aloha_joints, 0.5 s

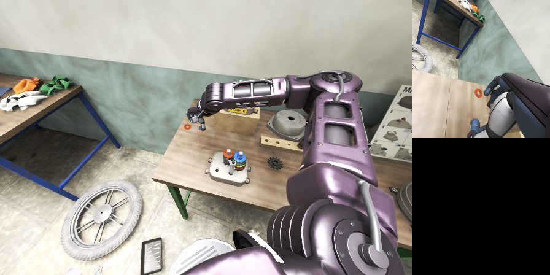R joints 101 61 -111 113 62 -52 52, 516 -207 143, -1 -1 -100, 98 21 -1, 30, tips 13 10 91, 13 69 91, 6 36 62, -8 34 56, -18 33 50. Torso joints 660. Base. Head -29 49. Camera 119 -40 559, 58 -31 -75, -48 -88 0
[1.771, 1.061, -1.931, 1.976, 1.084, -0.910, 0.903, 0.37, 0.013, 0.010, 0.091, 0.013, 0.069, 0.091, 0.006, 0.036, 0.062, -0.008, 0.034, 0.056, -0.018, 0.033, 0.050, 0.660, 0.000, 0.000, 0.000, -0.498, 0.849]

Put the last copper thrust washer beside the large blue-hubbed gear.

[1.689, 0.962, -1.923, 1.816, 1.029, -0.886, 0.992, 0.38, 0.014, 0.010, 0.091, 0.012, 0.069, 0.091, 0.006, 0.036, 0.062, -0.009, 0.033, 0.055, -0.017, 0.033, 0.049, 0.660, 0.000, 0.000, 0.000, -0.497, 0.849]
